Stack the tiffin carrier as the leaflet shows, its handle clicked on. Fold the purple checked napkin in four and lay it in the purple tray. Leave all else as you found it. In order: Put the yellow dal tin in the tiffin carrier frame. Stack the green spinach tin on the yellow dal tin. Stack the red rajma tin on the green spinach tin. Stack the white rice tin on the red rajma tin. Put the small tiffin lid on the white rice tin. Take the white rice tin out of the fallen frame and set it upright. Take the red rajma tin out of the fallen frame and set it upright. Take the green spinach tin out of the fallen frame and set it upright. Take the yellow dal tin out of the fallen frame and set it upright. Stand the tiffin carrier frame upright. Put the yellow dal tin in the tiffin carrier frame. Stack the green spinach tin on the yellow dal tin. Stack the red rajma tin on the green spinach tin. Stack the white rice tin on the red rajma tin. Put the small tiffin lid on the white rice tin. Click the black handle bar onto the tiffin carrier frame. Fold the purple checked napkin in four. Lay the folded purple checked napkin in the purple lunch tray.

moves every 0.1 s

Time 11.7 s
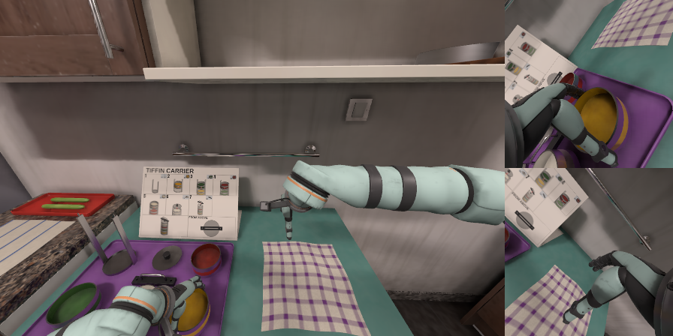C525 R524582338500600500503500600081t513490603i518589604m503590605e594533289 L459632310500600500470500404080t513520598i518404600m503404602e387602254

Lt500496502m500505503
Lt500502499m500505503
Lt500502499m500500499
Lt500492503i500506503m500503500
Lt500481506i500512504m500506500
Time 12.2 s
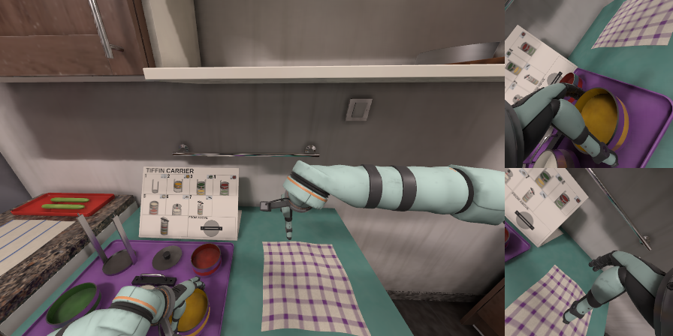C525 R524582338500600500503500600081t513490603i518589604m503590605e594533289 L459632310500600500470500404080t513520599i518404600m503407603e387602254

Lt501473507i500517505m500510502
hold
Lt501476505i499515504m500512502
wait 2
L501492499i499516505
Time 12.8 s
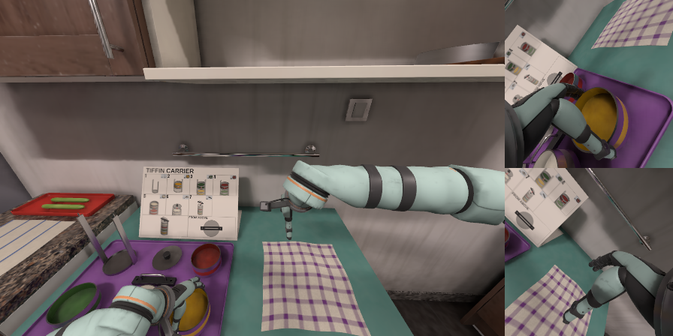C525 R524582338500600500503500600081t513490603i518589604m503590605e594533290 L459631310500600500470500405080t513515601i518406601m503408604e387602254

L500483500
L497470500501500500500
L492460500t498479504i499518505m501513502
L477464504500499500500e483472499
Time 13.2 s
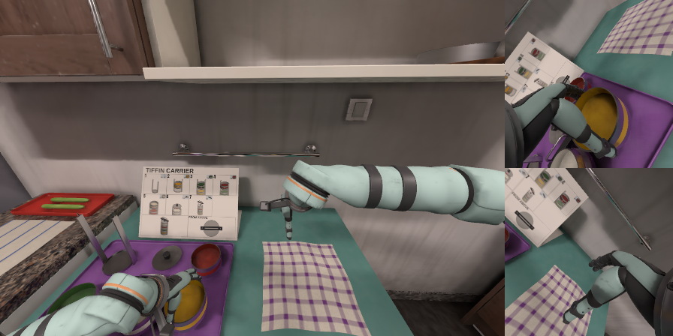C525 R524582338500600500503500600081t513490603i518589604m503590605e594533289 L457620310500600500470500405080t514514601i518405601m503407604e384595258

L461476507500498500500e476474480
L452488508
L450496509500499500500
L449498509500498500500e485486466
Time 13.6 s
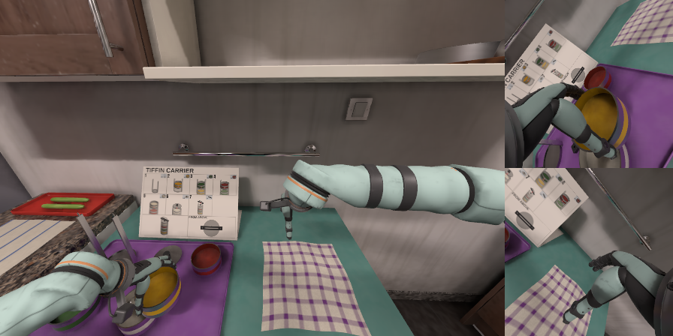C525 R524582338500600500503500600081t513490603i518589604m503590605e594533289 L437614314501600500472500404080t513514601i518405601m503407604e374584245

L450499509t497480504m501514502
L450499510501498501500
L450499510
L450499509500498501500e498499486
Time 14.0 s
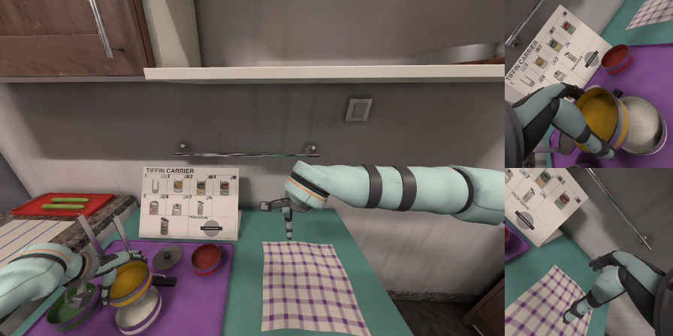C525 R524582338500600500503500600081t513490603i518589604m503590605e594533289 L414615319501600500474500403080t512515601i518406601m503407604e370579233

L450499510500498501500
L451499514500498501500
L454498518500498501500
L459498523501498501500t500479504
